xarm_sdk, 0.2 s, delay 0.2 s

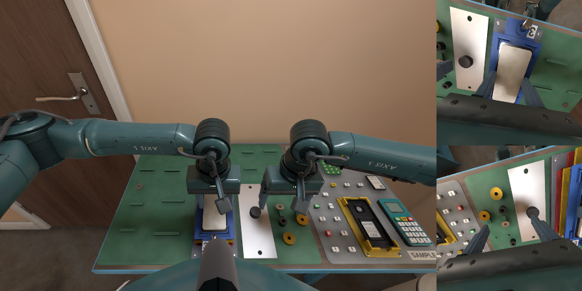R 357 -159 75, -1 0 -100, 0 100 0, 88. L 358 9 78, 0 0 -100, 0 100 0, 55. Base. Head 0 43. Camera 112 0 503, 73 0 -68, 0 -100 0
right.set_servo_cartesian([357.1, -159.2, 75.2, -180.0, -0.3, -179.8])
right.set_gripper_position(683)
left.set_servo_cartesian([358.3, 9.0, 78.0, -179.8, 0.1, 179.9])
left.set_gripper_position(422)
base.move(0.0, 0.0, 0.0)
head.move(-0.1, 43.0)

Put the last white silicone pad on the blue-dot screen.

right.set_servo_cartesian([357.2, -159.2, 75.0, -180.0, -0.3, -179.8])
left.set_servo_cartesian([358.4, 8.9, 77.9, -179.8, 0.1, 179.9])
left.set_gripper_position(541)
base.move(-0.2, 0.1, 0.0)
